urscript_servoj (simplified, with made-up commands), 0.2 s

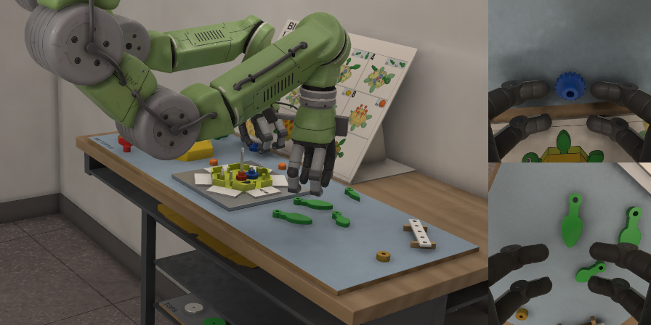R joints 1 -9 43 81 116 153 77, 471 -204 69, 0 0 -100, 80 61 0, 35, tips 18 -26 130, 18 26 131, -18 25 131, -18 -26 131. L joints -2 32 9 55 148 105 52, 653 176 10, 15 -2 -99, 12 99 0, 34, tips 18 25 131, 18 -25 130, -18 -25 130, -18 25 130. Torso joints 725. Base. Camera -344 -1142 522, 55 77 -31, 82 -57 5
right: servoj([0.0156, -0.1624, 0.7485, 1.4223, 2.0167, 2.6729, 1.3502])
right: rq_move(184)
right: set_thumb([0.018, -0.026, 0.130])
right: set_index([0.018, 0.026, 0.131])
right: set_middle([-0.018, 0.025, 0.131])
right: set_ring([-0.018, -0.026, 0.131])
left: servoj([-0.0300, 0.5543, 0.1635, 0.9521, 2.5782, 1.8356, 0.9011])
left: rq_move(185)
left: set_thumb([0.018, 0.025, 0.131])
left: set_index([0.018, -0.025, 0.130])
left: set_middle([-0.018, -0.025, 0.130])
left: set_ring([-0.018, 0.025, 0.130])
set_torso([0.725])
set_base([0.000, 0.000, 0.0000])

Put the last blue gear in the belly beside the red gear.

right: rq_move(183)
right: set_thumb([0.018, -0.026, 0.131])
right: set_ring([-0.018, -0.025, 0.131])
left: servoj([-0.0306, 0.5513, 0.1660, 0.9560, 2.5774, 1.8386, 0.9004])
left: rq_move(200)
left: set_thumb([0.018, 0.021, 0.131])
left: set_index([0.018, -0.020, 0.130])
left: set_middle([-0.018, -0.020, 0.130])
left: set_ring([-0.018, 0.020, 0.130])
set_base([0.000, 0.000, -0.0002])
